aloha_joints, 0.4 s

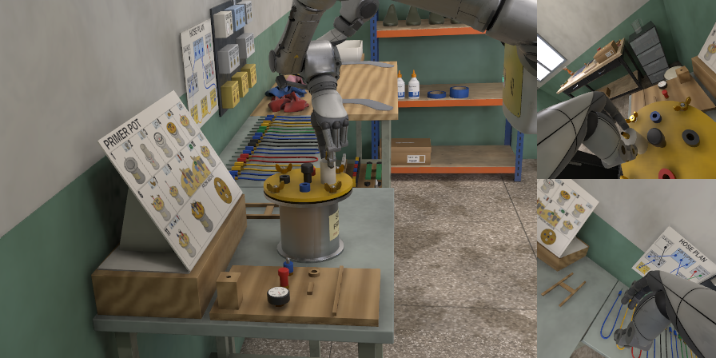R joints 71 95 -71 114 -105 53 -136, 562 -372 302, 0 0 -100, 100 1 0, 44, tips 14 20 134, 26 81 135, 7 81 136, -11 44 71. L joints 113 20 -124 84 -54 85 -4, 512 41 219, 0 0 -100, 40 -92 0, 16, tips 15 -28 134, 16 -73 135, 7 -48 68, -11 -46 61. Torso joints 810. Base. Camera 365 1463 687, 18 -92 -34, -98 -17 -6
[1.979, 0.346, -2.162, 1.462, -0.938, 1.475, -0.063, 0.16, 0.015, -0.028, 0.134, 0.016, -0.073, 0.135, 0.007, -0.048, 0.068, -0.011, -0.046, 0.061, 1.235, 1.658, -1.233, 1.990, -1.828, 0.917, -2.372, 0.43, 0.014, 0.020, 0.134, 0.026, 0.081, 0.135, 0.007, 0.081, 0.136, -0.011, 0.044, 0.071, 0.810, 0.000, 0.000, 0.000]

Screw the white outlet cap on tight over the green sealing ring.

[1.994, 0.339, -2.154, 1.493, -0.997, 1.463, -0.123, 0.01, 0.014, -0.050, 0.127, 0.020, -0.051, 0.128, 0.007, -0.048, 0.068, -0.011, -0.046, 0.060, 1.235, 1.659, -1.233, 1.990, -1.828, 0.918, -2.371, 0.43, 0.014, 0.021, 0.134, 0.026, 0.081, 0.135, 0.007, 0.081, 0.136, -0.011, 0.044, 0.071, 0.810, 0.000, 0.000, 0.000]
